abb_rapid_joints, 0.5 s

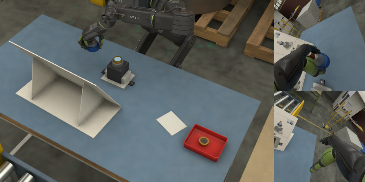R joints 120 28 -78 66 -99 95 -144, 581 -180 1192, 0 0 -100, 100 0 0, 96, tips 15 -12 123, 21 106 124, 4 106 125, -13 107 122, -28 104 102. L joints 124 48 -113 128 87 -48 39, 395 82 955, 0 0 -100, -70 71 0, 50, tips 14 -13 124, 24 -80 125, 6 -76 125, -10 -40 59, -21 -39 54. Torso joints 319. Base. Camera 1202 1122 2069, -50 -46 -73, -70 71 2
T_ROB_R: MoveAbsJ [119.6,28.2,-78.3,65.6,-99.4,94.7,-143.6], vmax, fine, tool0;
T_ROB_R: g_MoveTo 96.0;
T_ROB_R: Set_thumb [14.9,-12.0,123.1];
T_ROB_R: Set_index [21.1,105.6,124.2];
T_ROB_R: Set_middle [3.9,106.3,125.3];
T_ROB_R: Set_ring [-12.5,106.7,121.6];
T_ROB_R: Set_little [-28.2,104.3,102.2];
T_ROB_L: MoveAbsJ [124.0,47.5,-112.6,128.1,87.1,-47.9,39.3], vmax, fine, tool0;
T_ROB_L: g_MoveTo 49.8;
T_ROB_L: Set_thumb [14.3,-13.2,124.5];
T_ROB_L: Set_index [24.0,-79.5,125.5];
T_ROB_L: Set_middle [6.1,-76.5,125.1];
T_ROB_L: Set_ring [-9.7,-40.2,59.4];
T_ROB_L: Set_little [-21.0,-39.3,54.0];
Set_torso [319.2];
Set_base [0.0,0.0,0.0];

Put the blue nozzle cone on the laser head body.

T_ROB_R: MoveAbsJ [119.5,28.1,-78.3,65.5,-99.4,94.7,-143.6], vmax, fine, tool0;
T_ROB_L: MoveAbsJ [139.2,43.6,-114.1,132.1,86.2,-74.9,90.2], vmax, fine, tool0;
T_ROB_L: g_MoveTo 35.3;
T_ROB_L: Set_thumb [16.3,-26.0,123.5];
T_ROB_L: Set_index [23.0,-70.0,124.5];
T_ROB_L: Set_middle [6.2,-71.0,124.1];
T_ROB_L: Set_ring [-9.7,-41.5,56.7];
T_ROB_L: Set_little [-21.0,-40.3,51.6];
Set_base [-0.1,-0.1,0.0];
